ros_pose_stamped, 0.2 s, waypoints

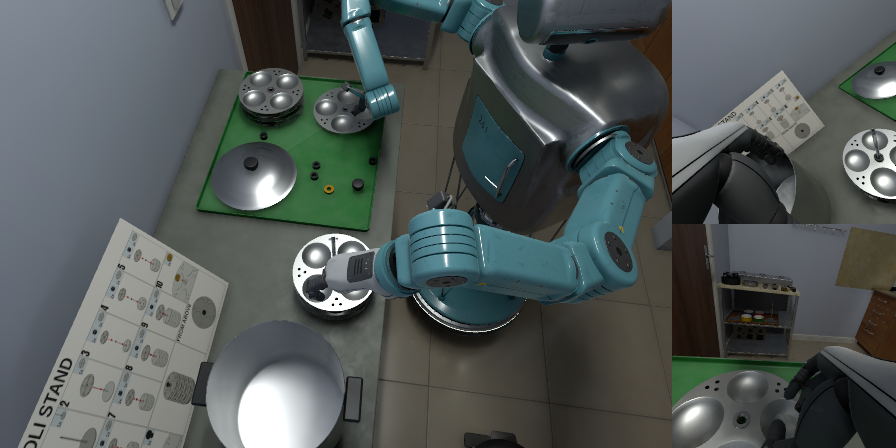R 332 -335 58, 33 -44 -84, -80 -60 0, 16, tips 17 25 107, 17 69 108, 6 44 74. L 604 301 368, -14 -3 -99, -88 45 11, 96, tips 15 12 123, 21 -106 124, 4 -106 125. Base. Camera 717 536 989, -17 -49 -86, -93 36 -2
right_pose: {position: {x: 0.3321, y: -0.3353, z: 0.0581}, orientation: {x: 0.858, y: -0.428, z: 0.255, w: 0.128}}
right_gripper: {position: 0.0160}
right_thumb: {thumb_x: 0.0168, thumb_y: 0.0251, thumb_z: 0.1067}
right_index: {index_x: 0.0170, index_y: 0.0686, index_z: 0.1081}
right_middle: {middle_x: 0.0064, middle_y: 0.0435, middle_z: 0.0739}
left_pose: {position: {x: 0.6036, y: 0.3008, z: 0.3682}, orientation: {x: 0.522, y: -0.850, z: -0.023, w: 0.067}}
left_gripper: {position: 0.0960}
left_thumb: {thumb_x: 0.0152, thumb_y: 0.0119, thumb_z: 0.1231}
left_index: {index_x: 0.0212, index_y: -0.1056, index_z: 0.1242}
left_middle: {middle_x: 0.0041, middle_y: -0.1062, middle_z: 0.1253}
base: {forward: 0.0000, left: 0.0000, turn_left: 0.000}

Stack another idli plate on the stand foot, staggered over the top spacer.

right_pose: {position: {x: 0.3450, y: -0.3515, z: 0.0466}, orientation: {x: 0.858, y: -0.427, z: 0.255, w: 0.128}}
right_thumb: {thumb_x: 0.0172, thumb_y: 0.0247, thumb_z: 0.1064}
right_middle: {middle_x: 0.0057, middle_y: 0.0437, middle_z: 0.0738}
left_pose: {position: {x: 0.6037, y: 0.3008, z: 0.3680}, orientation: {x: 0.522, y: -0.850, z: -0.023, w: 0.067}}
base: {forward: 0.0000, left: -0.0001, turn_left: 0.000}
